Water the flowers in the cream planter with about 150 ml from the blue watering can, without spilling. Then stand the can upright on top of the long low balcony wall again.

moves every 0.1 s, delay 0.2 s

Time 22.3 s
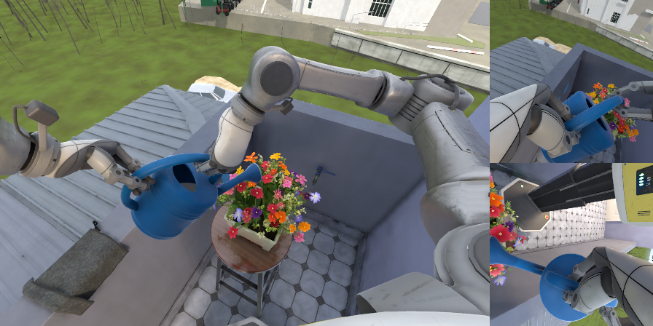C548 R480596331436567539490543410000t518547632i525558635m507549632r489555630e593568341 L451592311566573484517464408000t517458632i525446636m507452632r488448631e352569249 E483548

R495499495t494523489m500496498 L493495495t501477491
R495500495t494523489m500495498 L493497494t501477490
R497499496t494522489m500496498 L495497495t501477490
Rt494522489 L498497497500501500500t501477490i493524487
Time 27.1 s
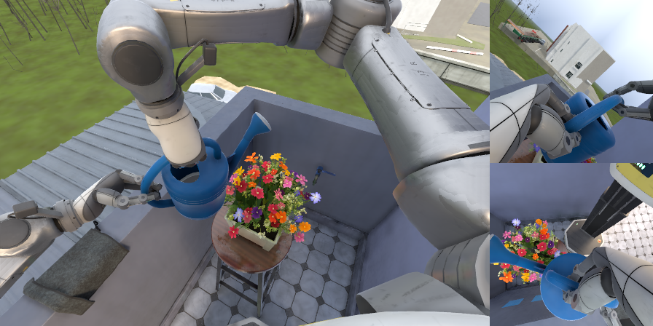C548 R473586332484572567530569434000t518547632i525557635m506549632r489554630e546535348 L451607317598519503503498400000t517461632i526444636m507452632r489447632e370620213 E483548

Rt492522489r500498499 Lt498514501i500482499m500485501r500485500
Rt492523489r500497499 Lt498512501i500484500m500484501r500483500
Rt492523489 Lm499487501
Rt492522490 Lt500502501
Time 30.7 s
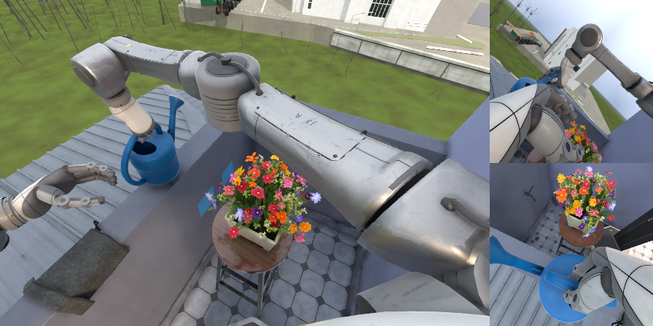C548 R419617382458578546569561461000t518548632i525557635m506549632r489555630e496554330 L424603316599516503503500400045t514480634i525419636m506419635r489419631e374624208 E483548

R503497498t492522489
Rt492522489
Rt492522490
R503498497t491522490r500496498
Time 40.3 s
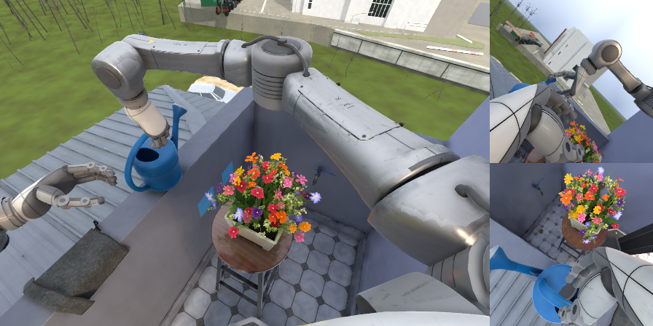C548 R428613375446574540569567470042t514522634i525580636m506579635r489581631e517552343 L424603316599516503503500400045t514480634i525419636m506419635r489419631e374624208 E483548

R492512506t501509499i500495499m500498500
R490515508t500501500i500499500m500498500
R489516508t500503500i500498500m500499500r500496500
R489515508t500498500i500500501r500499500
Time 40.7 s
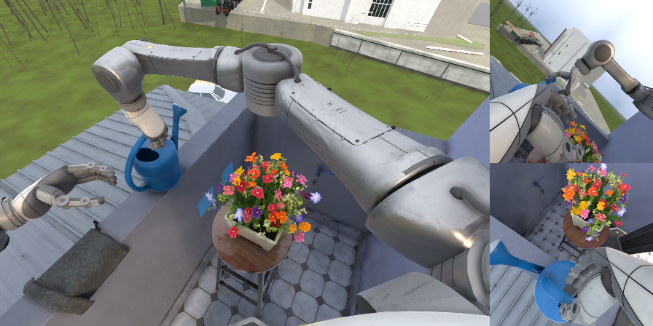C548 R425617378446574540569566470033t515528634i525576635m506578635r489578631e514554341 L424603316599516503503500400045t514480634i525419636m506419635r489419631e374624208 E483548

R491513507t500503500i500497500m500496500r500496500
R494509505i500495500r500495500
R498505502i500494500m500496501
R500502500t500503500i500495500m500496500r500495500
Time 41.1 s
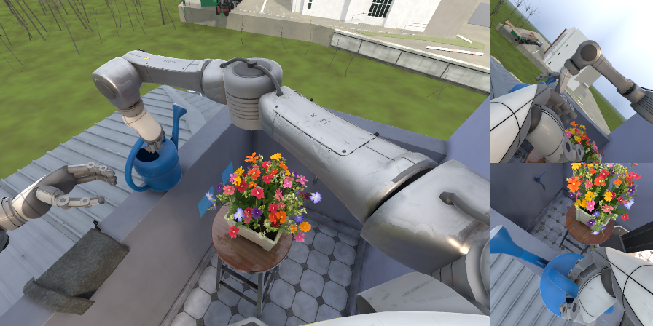C548 R420624382446574540569566470030t515529634i525574635m506575635r489574631e506558336 L424603316599516503503500400045t514480634i525419636m506419635r489419631e374624208 E483548

Rt500503500i500495500m500495500r500495500
Ri500495500m500494500r500495500
Rt500503500i500495500m500495500r500495500
Rt500503500i500495500m500495500r500495500
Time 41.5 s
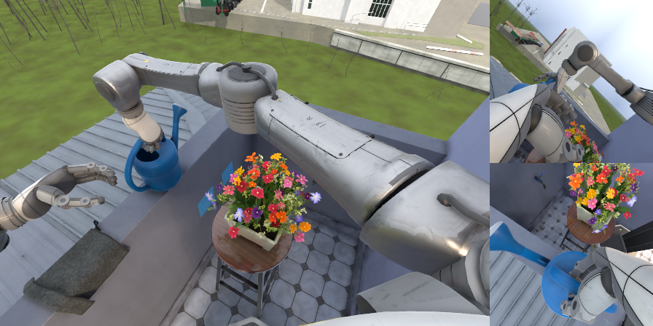C548 R419625382446574540569566470020t516532634i525567636m506570635r489567631e504560335 L424603316599516503503500400045t514480634i525419636m506419635r489419631e374624208 E483548

Rt501503501i500494500m500495500r500495500
Rt501504500i500494500m500495500r500495500
Rt501505500i500494500m500495500r500495500
R502497499t501505500i500498500m500494500r500495500
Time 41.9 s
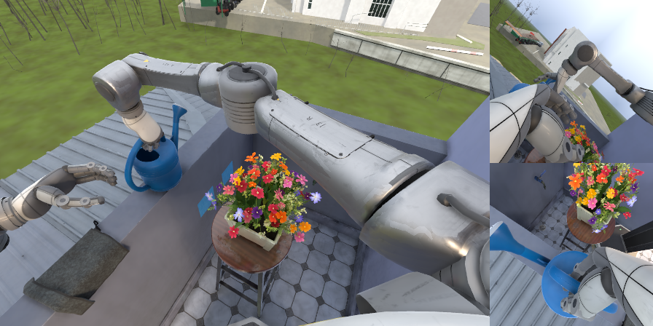C548 R419625382446574540569566470011t516535634i525561636m506564636r489562631e504560335 L424603316599516503503500400045t514480634i525419636m506419635r489419631e374624208 E483548

R502495499t501504500i500499499m500494500
R502492498t501505500
R502488498t501505500
R503483498i499496499
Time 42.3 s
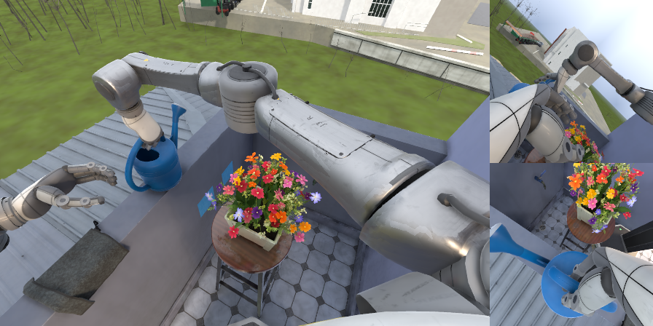C548 R419624382446574540568567470001t517541634i525560636m506556636r489556632e504559335 L424603316599516503503500400045t514480634i525419636m506419635r489419631e374624208 E483548

R505478496500501500500t501512495i498489496m500496498r500497499
R509472492500502500500t502523489i496482493m499492496r500494497
R512467488500503500500t503530484i496477490m499490494r500493497
R516465485500505500500t503527486
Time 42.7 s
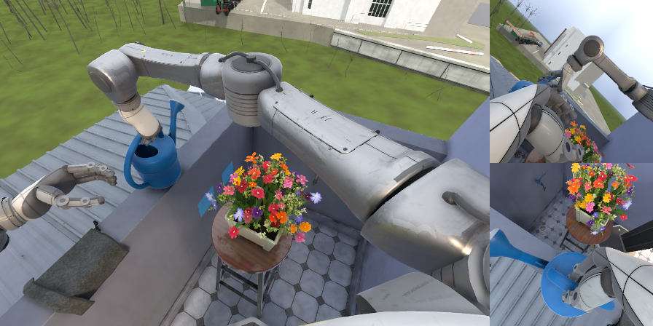C548 R420618381446574541568567470000t518546634i525561636m506554635r489557632e506556336 L424603316599516503503500400045t514480634i525419636m506419635r489419631e375624207 E483548

R519465482500507500500t502525487m500493496
R523465478499508500500t501523488i503477490
R527467474499509500500t501524488i503477490m500495497
R530469470499511500500t501524488
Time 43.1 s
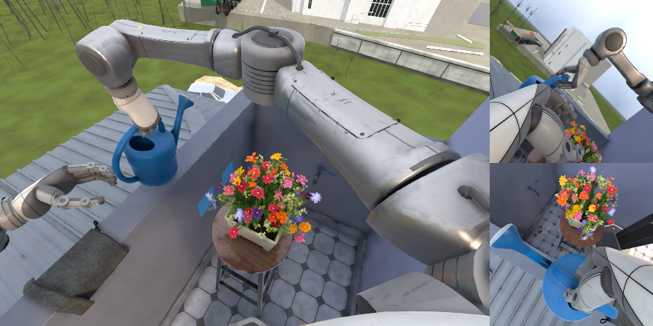C548 R426604375449573546565567465000t518549632i518560635m506550633r489553630e513548340 L424603316599516503503500400045t514480634i525419636m506419635r489419631e374624207 E483548

R534473467499512499500t500524488i500478490e522488507
R536477465499513499500t500524488i498480491r500494497
R537481464499514500500t500523488
R538484463499514500500t500523488r500496498 L503499499
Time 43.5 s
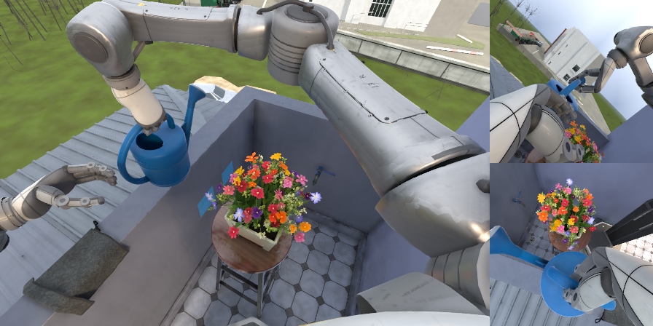C548 R439593364457573553559567455000t518549632i522559635m506550633r489555631e525540344 L424603316599516503503500400045t514480634i525419636m506419635r489419631e374624208 E483548

R539488463499514500500t499523488i495483492r500497499 L505499499
R538491463499514499500t499523489i494484494 L508499499499500500500
R537494464498514500500t499523489i495484493r499494497 L512499498498501500500
R533496468498513500500t499522489i496482492 L515500497497501500500
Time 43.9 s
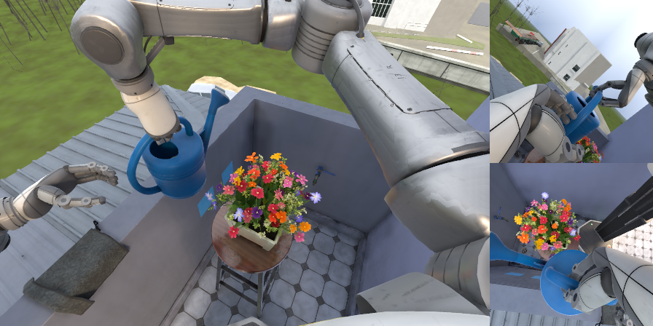C548 R454587349467572561548568445000t519549632i526558635m506550633r489556631e536536347 L425603316599516503503500400045t514480634i525419636m506419635r489419631e374624208 E483548

R530497473498511500500t499522489i496480491r500497499 L518500498497501501500
R525498477499509500500t499522489r500498499 L519500498497501501500
R520498481498507500500t498521490i498479491r500496499 L517500498497501500500
R515498486498505500500t498521489i499479490 L514500498
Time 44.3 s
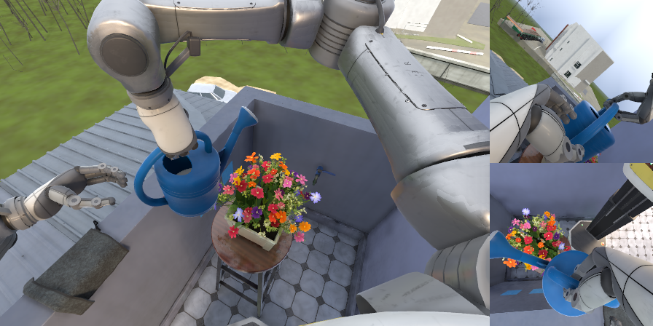C548 R468586338478573565537568437000t519550632i522559636m506549632r489554630e543535348 L431603316599516501502496400045t514480634i525419636m506419635r489419631e373623209 E483548

R510498491499504500500t498521490r500498499 L509499499499500500500
R506499494t498521490i495483492r501495498 L506499499
Rt498521490i496484493r501493497
Rt497521490i497482492r500495498
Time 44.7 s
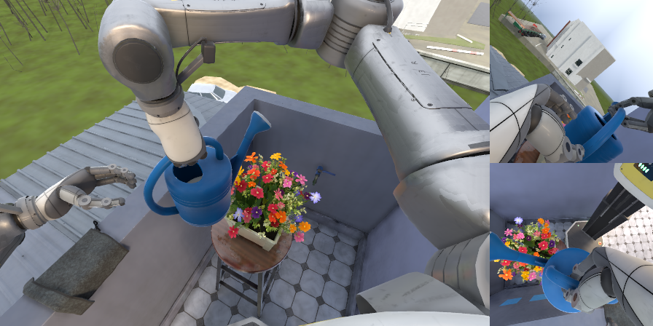C548 R473586333482573566533568434000t519550632i526557635m506549632r488556631e546534348 L435603316599516500501493400045t514480634i525419636m506419635r489419631e373623210 E483548

R502497498499500500500t497520490i497480491
Rt497519490i493484492
Rt497519491i495484493r500494497 L503499498499499501500t500498500i500502500r500501500
Rt496519491i499477490r501496498 L504498495499498501500i500501500m500502500
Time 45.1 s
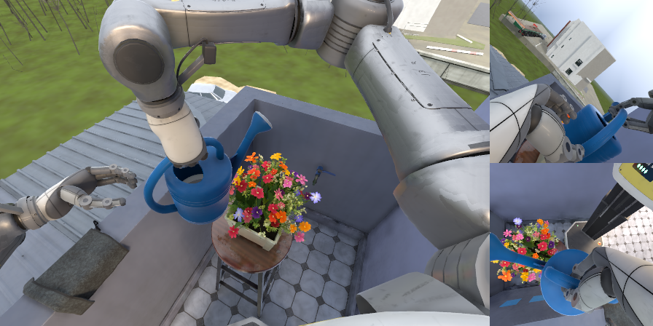C548 R473586333482573566533567434000t519551631i527557635m506549632r489555631e547534348 L435603316599516500501493400045t514480634i525419636m506419635r489419631e373623210 E483548

R501498498t496517492i497478490r500499500 L506496492499496502500
Rt495517492i495480491m500497499 L510495490499494503500
Rt495517491i495481491r500496498 L515496491499494503500t501497500i500503500m500502500r500503500
Rt495518491r500494497 L519499493499495502500m500501500
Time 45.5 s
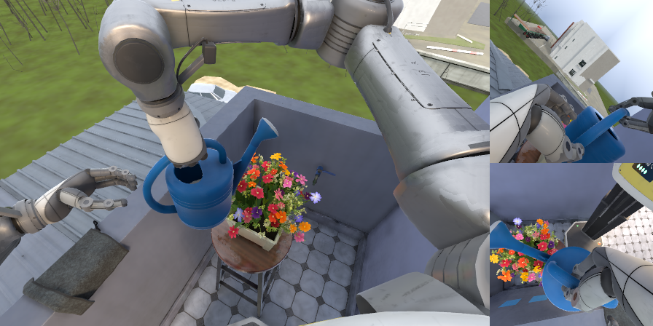C548 R473586333482573565533567433000t519551631i525558636m506548631r489555631e546534348 L437603314598518504505492401042t514478634i525420636m506420635r489420631e372621207 E483548

Rt495517491 L522501496t501491499i499506499m500502500
Rt495517492i492486494r500499500 L524503499500499501500t500499500i500501500m500500501
Rt495517492i492488495 L524503501t500492498i499506499m500503499r500504500
Rt495517492i493486493r501496498 L522503500t500501500i500501500m500501500r500502500
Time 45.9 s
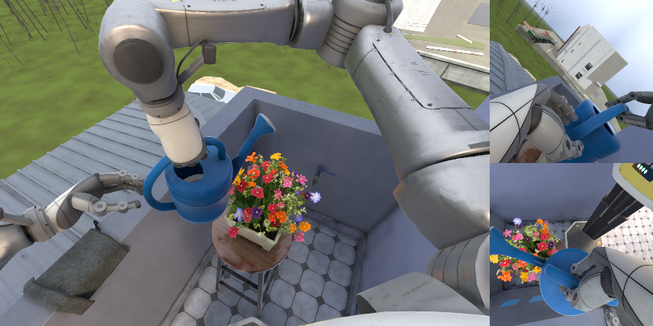C548 R473586333482573565533567434000t519552631i530555634m506547632r488553630e546535348 L445603312597520509511490401032t515472634i525425635m506422635r489422631e370619205 E483548

Rt495516492i495480490r500497499 L517502499t500498500i500504500m500504500r500504500
Rt494516492i496478489r500499500 L511501499t500499501i501503500m500504500r500505500
Rt494516492i495479490 L507500500i500504500m500505500r500505500
Rt494516492i495481491r500497499 Lt500497500i500504500m500505500r500505500
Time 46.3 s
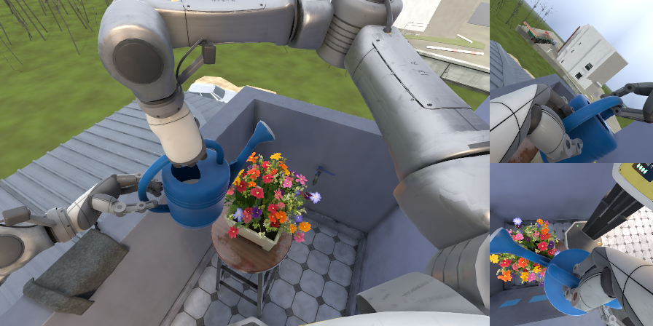C548 R473586333482574565533567433000t519552631i526558635m506548632r489551630e546534348 L452605313597521509512491401028t515471634i525428635m506425635r489426631e370620209 E483548

R502498498499500500500t494516492r500495498 Lt501496500i500504500m500505500r500505500
Rt494516492r500496498 Li500504500m500505500r500505500
Rt494516493i498477489 Lt501496500i500504500m500505500r500505500
Rt493516492i498476488r500497499 Lt501496500i500504500m500505500r500505500
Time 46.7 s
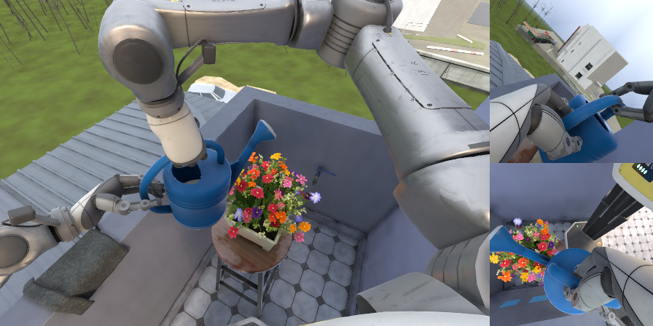C548 R473586333482574565533567433000t519551631i522559636m506547632r489552630e546535348 L453605313597521509512491401018t516467634i525434635m506431635r489433631e370620210 E483548

Rt493516492r500498499 Li500504500m500505500r500505500
R502498499499501501500t493516493i496478490 L500498499499501501500t501496500i500504500m500505500r500505500
R502499500498502503500t492516492i495481491 L498497501498502503500t501496500i500505500m500505500r499505500
R501500500497504505500t492516492 L496496502498503505500i500499500m500505500r499504500
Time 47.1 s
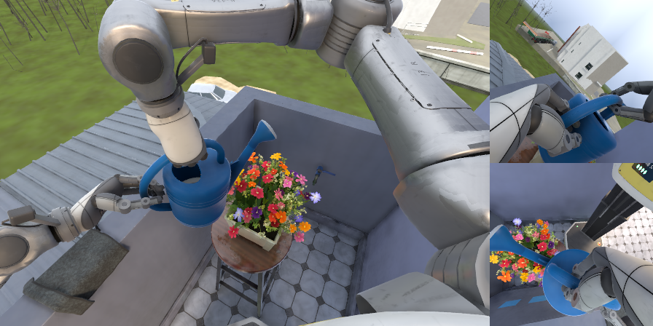C548 R473586333482574565533567433000t519552631i526557635m506547632r488552630e546535348 L453605313597521509511490401008t516462634i525439635m506438635r489440632e370620210 E483548

R502501501496505507500t492516492i496478489 L495494502497504507500t501496500i500498500m500505500r500503500
R503501501495505509500t492516493i499475488 L494491502496505509500
R504502501494504511500t492516492i497476488 L495489502494505511500t501496500
R506504501494503513500t492516492i495480490 L497488502493504513500t500498499i500502499m500501499r500501499
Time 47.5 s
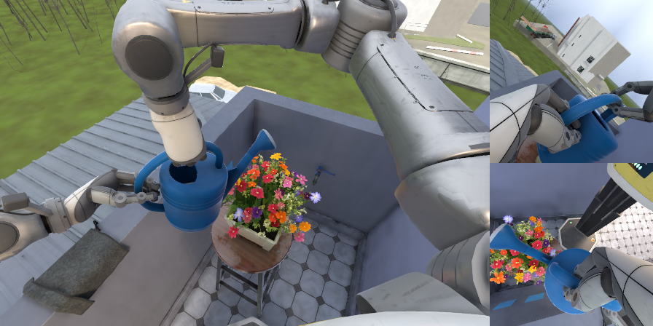C548 R473587333481575564525566429000t519551631i523559636m506547632r488551630e550537349 L451604314596527505508488401001t517458634i525439635m506443636r488444632e366615214 E483548

R507504501493502514500t492517492i495481491 L499487501493503514500t501486495i498510497m500505498r500503498
R508504501493501515500t492516493i494483492 L501487500494501515500t503475488i497516494m499508496r500504498
R508505501493501514500t492516493i493485493 L502486500494500515500t503471485i497517492m499510495r500505498
R508505501493500513500t492516492i494484492 L502487500494500514500t503473486
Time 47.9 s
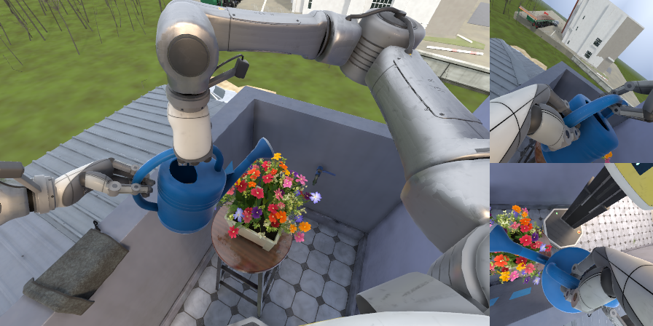C548 R474590334471576558510563423000t519551631i528556635m506547632r488552630e561544349 L449600314590543496505479402000t518454633i525441635m506446635r489444631e358601224 E483548

R506504501494500512500t492517492i496479490 L503488499495500512500t502475487i497517492
R505503500495500510500t492517492i496478489 L503491499496500510500t502476488r500504498
R504502500497500507500t492516493i494482492 L502493499497500507500t502477488r500505498
R503501499498499505500t492516493 L501495499498500505500t502477488i497518492
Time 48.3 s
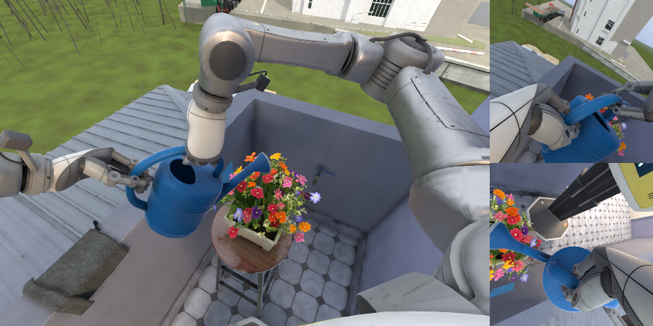C548 R475592334457574551498556417000t519551631i527557635m506547632r488552630e574553348 L449596315580559491510473404000t519450632i525441635m505451632r489445631e353587235 E483548

R503500499t492516492i493484492r501496498 L500496499t502477488
R503500499499500501500t492518492i492487494 L499497499499500501500t502477488
Rt492517492i494483492r500497499 Lt501477488
Rt492517492i497477488r500498499 Lt501477488
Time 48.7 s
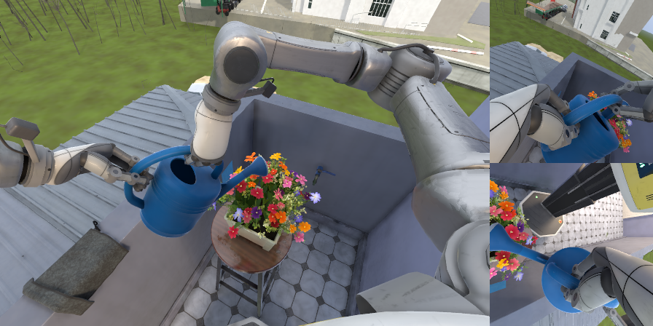C548 R476593335451572549494553415000t519551631i524558636m506547632r489552630e579557347 L449594315576565489512470405000t519450632i524441635m505452632r488445631e353583240 E483548

Rt492516492i496478489 Lt501477488i497519491
R503499500499499502500t492516492i495480490r500497499 L502497500500500502500t501477488
R505501503498499506500t492517492 L503493504498500506500t501477488
R506502506497500509500t492517492i496479490 L505490506497500510500t501477489
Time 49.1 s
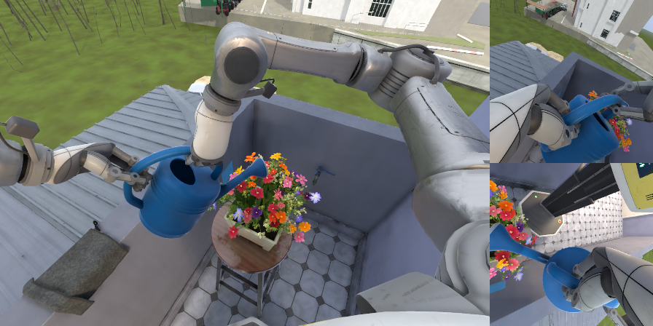C548 R476593335451572549493553415000t519551631i526557635m506547632r489552630e579557347 L449594315575565489512470405000t519450632i524441635m505452632r488446631e353582240 E483548

R505503506496500511500t492517492i496478489 L504489506496500511500t501477489
R503500504496500511500t492517492r500496498 L503485504496500511500t501477489
R502494500496500511500t492517492i495481491 L502479501496500511500t501477488
R500491497497500508500t492517492i494482491 L500479498497500509500t501477488
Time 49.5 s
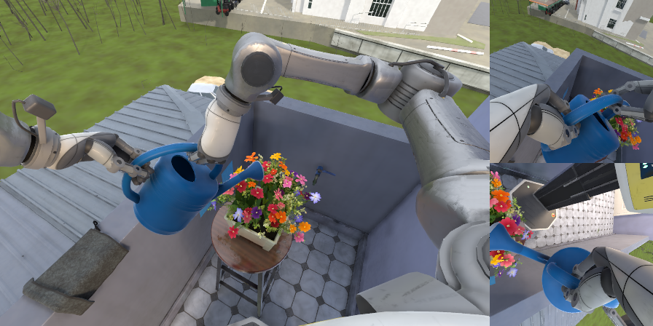C548 R476595337442568545487547413000t519551631i526557635m506547632r489552630e586563344 L449591317566573485516467407000t519450632i525442635m505452632r488445631e354576249 E483548

R497494495t492517492r500497499 L497488495t501477488
R494497495500499502500t492517492 L494495495t500478488
R494499496t492517492i494483492 L492498496t500478488r501506497
R496499497t492517492 L494498497t500478489
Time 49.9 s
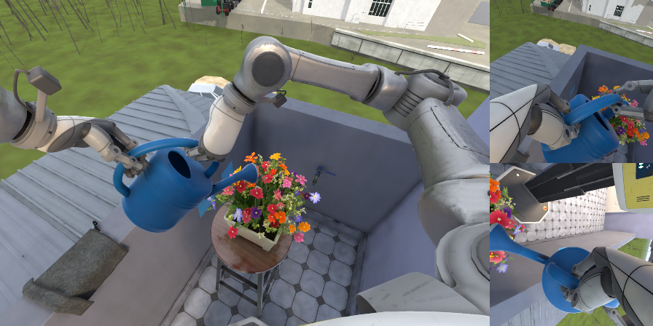C548 R474592336436563543483543411000t519551631i528556635m506547632r489552630e589567343 L448586317559579483519466408000t519450632i525442635m505452632r488445631e355568257 E483548

Rt492517492i496479489r500496498 L498498498t500478489
R502499498499500500500t493519491i502479491r500495497 Lt500478489r500504498
Rt493519491 L502498499500500501500t500478489
Rt493519491i497480490 Lt500478489
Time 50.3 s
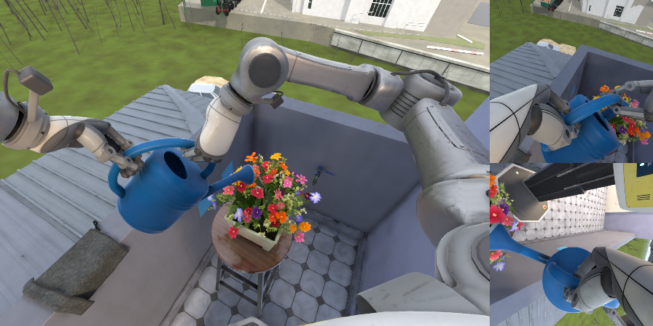C548 R473592336435563543483543411000t519550632i522558636m506546631r489552630e589567343 L447586316559579483519466408000t519450632i525442635m505452632r489446631e355567255 E483548

R502498499t493518491r500497499 L501497498t500478489
R503498499t493518491i495480490 L501497499t500478489
R504498500t493518492 L503498500t500478489
R505501500500500499500t493518492r501496498 L504502500500500499500t500478489
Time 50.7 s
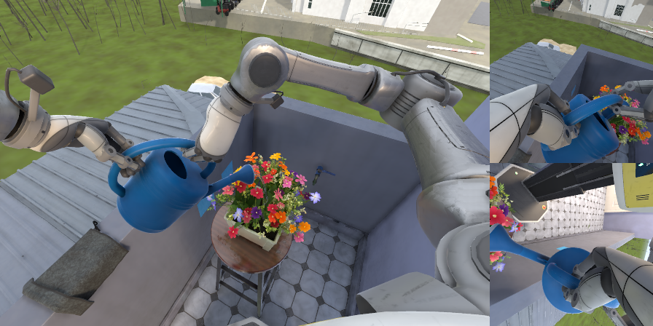C548 R473592336435563543483543411000t519551631i525558635m506546631r488551629e588567343 L447585316558579483520466408000t519450632i525442635m505452632r489445631e355567256 E483548

R505503500501500497500t493518492 L503508499501500496500t500478489i496519491
R503505500503500493500t494518491 L501515499503500492500t500478489
R502505499504499488500t494519491r500498499 L499520499505500489500t500478489
R499503498504500485500t494518491i498478489 L497523498505500486500t500478489
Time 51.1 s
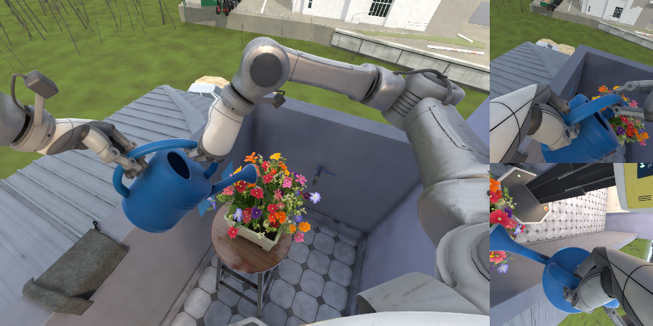C548 R475593337437564544484544412000t519550632i522558636m506546631r489551629e589567343 L448588317561577483518466408000t519450632i524442635m505452632r489445631e355569255 E483548

R496501497505500485500t494518491 L495523497506500484500t500478489
R495499496505500485500t494518492i497477489 L494520496506500484500t499478489r500503499
R496495495505500485500t494517492 L495515496506499485500t499478489
R497491495505500486500t494517492i494478489 L498511496505499486500t499478489
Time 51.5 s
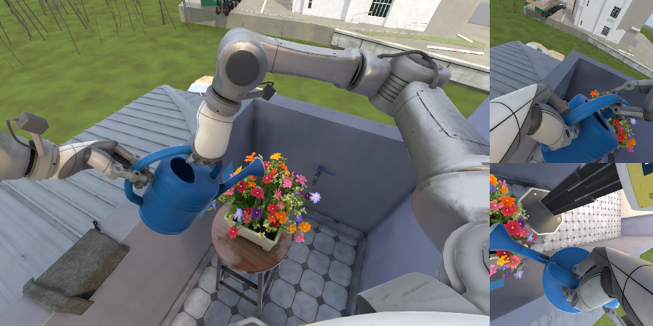C548 R475596337451572549494553415000t519551631i526557635m506546631r489552629e580559346 L448597317575565488511470405000t519450632i523441635m505452632r489446631e354582243 E483548

R498489495505500486500t494517492 L500510496505500486500t499478489m500504497
R498490495505500486500t494517492i495477488 L501510496505500486500t499478489
R497491495505500487500t494517492i494477488 L501510497505499486500t499478490
R497490495504500487500t495517492 L501509497505499486500t499478489
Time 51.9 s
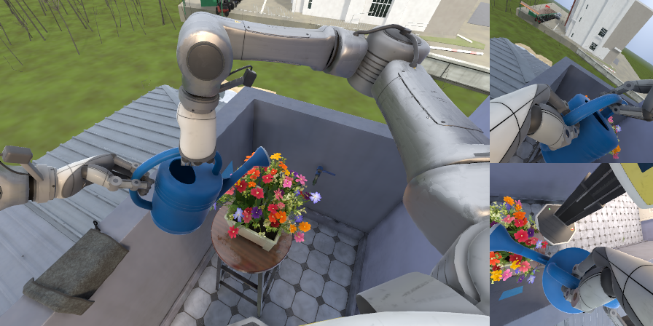C548 R473593336467577555506560420000t519551631i526557635m506546631r489552629e566550349 L447601316587549492505475403000t519450632i523441635m506452632r489445631e355595229 E483548

R497490494504500486500t495517492 L503508497505499486500t499478489
R498490494505500486500t495517492r500499500 L504509498505500486500t499489495i499510496m500502499r500501499
R498490495505500487500t495517492i495476487 L505508498505500486500t500500499i500501500m500500501r500500501
R498490495504500488500t495517492 L506507499504499487500t500501500i500499500m500499500r500499500
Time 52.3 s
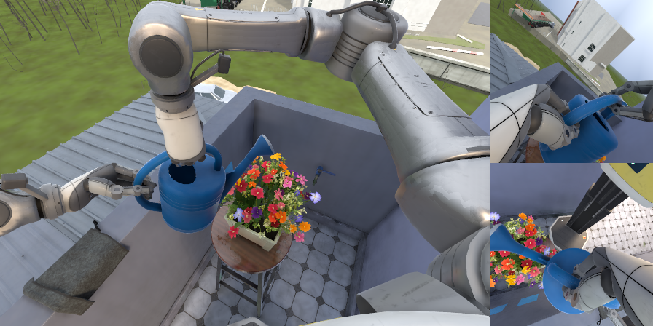C548 R472591335480578559517562424000t519551631i525558636m506546631r489551629e553542349 L448604316594533496502481402000t519450632i523441635m506452632r489446631e362609220 E483548

R498491495504501489500t495517492r500498499e474483494 L506506498503499489500
R499493496503500491500t495517492i494475487e481481494 L505504499503500491500t500501500i500499499m500498499r500499499
R500495497502500494500t496517493e486483494 L504502499503500494500m500498500r500499500
R501496498501500497500t496517493e492489496 L504501499501500496500t499506501i499496500m500494501r500495500
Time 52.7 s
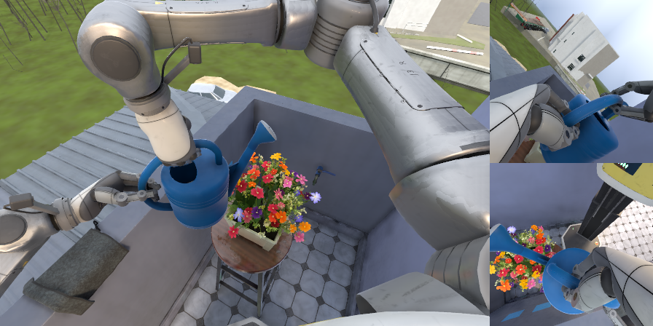C548 R471587333494576565528563428000t519551631i526557635m506546631r489552630e541534347 L450606316599516497499487401000t518452632i524439635m506451632r489444631e373623214 E483548

Rt496517492i494474486m500498499e496495498 Lt498512502i500492501m500489502r500487501
Rt496518492 L502499499500500500500t497517503i501489501m500484503r500489500
Rt496518492r500499500 Lt497517501i501488500m501482502r500488500
R501498498t497517492 Lt498511501i501493500m501486502r500492500
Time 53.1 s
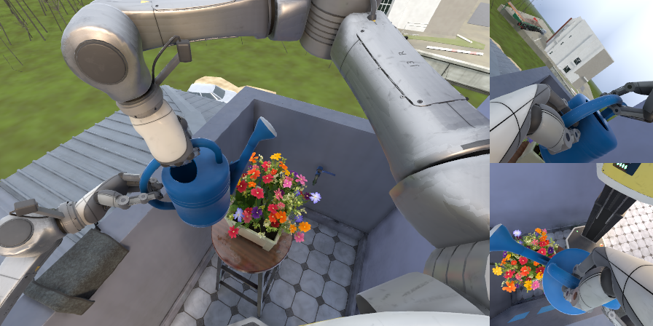C548 R471587333499575567532563430000t519550632i525557636m506546632r489551630e537529346 L451607316600509498498490401000t518456632i523435635m506446632r489438631e378628213 E483548

Rt497518492 Li501495500
Rt497518492r500498499
R501498497t497518492
Rt497518492 Lm500499500
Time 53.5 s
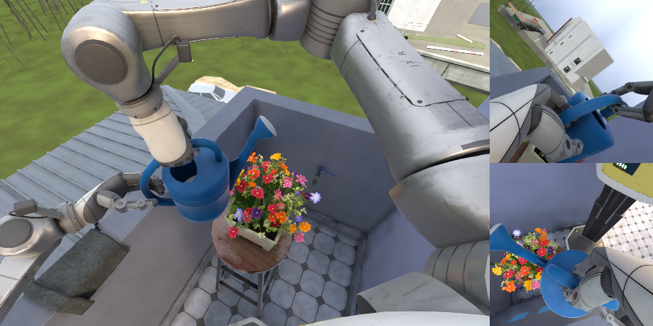C548 R471587333499575567532563430000t519551632i525557636m506546632r489552630e537529346 L451607316600509498499490401031t515473634i525424635m506426635r489425631e378628212 E483548

Rt497518492
Rt497518492 Li500498501
Rt498518492
Rt498518492
